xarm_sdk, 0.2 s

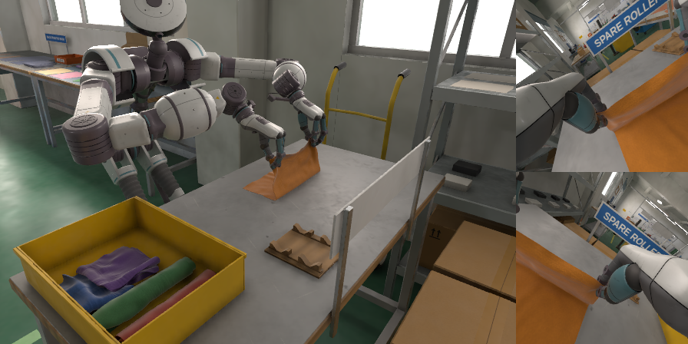R 771 -45 979, 21 1 -98, 97 8 21, 0, tips 22 49 153, 32 62 155, 6 59 153. L 764 211 977, 21 -1 -98, -98 6 -21, 0, tips 19 -47 153, 31 -61 154, 6 -59 154. Base. Camera 1429 -954 1465, -57 71 -42, 78 63 1
right.set_servo_cartesian([771.1, -45.4, 979.1, 167.8, 0.3, 94.3])
right.set_gripper_position(0)
right.move_thumb(21.7, 49.5, 153.2)
right.move_index(32.1, 61.9, 154.8)
right.move_middle(6.0, 58.9, 153.2)
left.set_servo_cartesian([763.9, 210.8, 977.5, -167.8, 0.2, -93.4])
left.set_gripper_position(0)
left.move_thumb(19.4, -47.1, 153.2)
left.move_index(31.1, -60.5, 154.3)
left.move_middle(5.7, -59.1, 153.6)
base.move(0.0, 0.0, 0.0)

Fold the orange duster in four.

right.set_servo_cartesian([789.6, -45.4, 985.0, 169.5, -0.1, 94.3])
right.move_thumb(24.6, 76.8, 140.9)
right.move_index(28.8, 42.3, 145.3)
right.move_middle(6.8, 53.1, 148.9)
left.set_servo_cartesian([783.2, 210.1, 983.4, -169.6, 0.4, -93.5])
left.move_thumb(24.9, -76.9, 140.8)
left.move_index(28.2, -41.3, 145.1)
left.move_middle(6.7, -51.0, 148.9)
base.move(-0.1, 0.0, 0.0)
